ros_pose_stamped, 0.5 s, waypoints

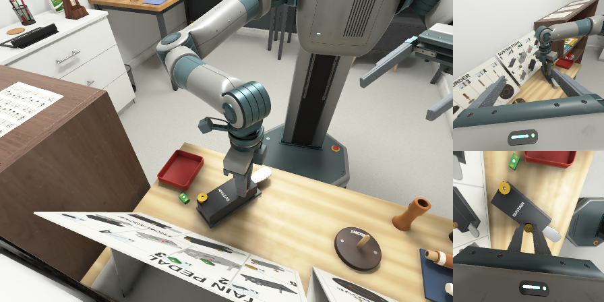R 681 -209 68, -1 0 -100, -99 15 1, 24. L 587 56 324, 61 -69 -39, -77 -63 -11, 128. Base. Camera 1035 -145 590, -65 -19 -73, -25 97 -3
right_pose: {position: {x: 0.6806, y: -0.2088, z: 0.0682}, orientation: {x: 0.650, y: -0.760, z: -0.003, w: 0.002}}
right_gripper: {position: 0.0237}
left_pose: {position: {x: 0.5872, y: 0.0562, z: 0.3237}, orientation: {x: 0.740, y: -0.385, z: 0.516, w: 0.197}}
left_gripper: {position: 0.1280}
base: {forward: 0.0000, left: 0.0000, turn_left: 0.000}

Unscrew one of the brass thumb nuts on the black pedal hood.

right_pose: {position: {x: 0.6803, y: -0.2091, z: 0.0691}, orientation: {x: 0.869, y: -0.495, z: -0.003, w: 0.003}}
right_gripper: {position: 0.0137}
left_pose: {position: {x: 0.5871, y: 0.0561, z: 0.3238}, orientation: {x: 0.740, y: -0.385, z: 0.516, w: 0.197}}
base: {forward: 0.0001, left: 0.0000, turn_left: 0.000}
